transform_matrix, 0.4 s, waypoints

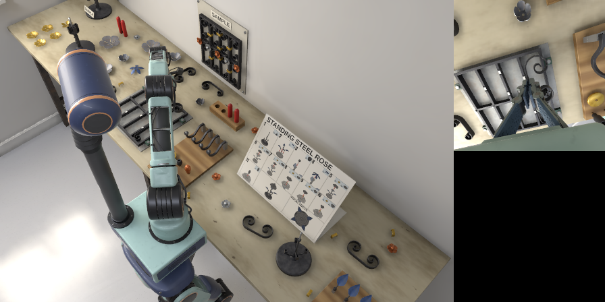R 395 527 85, -1 -1 -100, -1 -100 1, 2. Base. Camera -273 -629 1468, 40 45 -80, 74 -67 0
matrix: 1.000 -0.008 -0.015 0.395 -0.008 -1.000 -0.012 0.527 -0.014 0.012 -1.000 0.085; gripper: 0.002
base: 0.000 0.000 0.000

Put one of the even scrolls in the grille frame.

matrix: 1.000 -0.003 -0.009 0.398 -0.003 -1.000 -0.003 0.535 -0.009 0.003 -1.000 0.058; gripper: 0.000
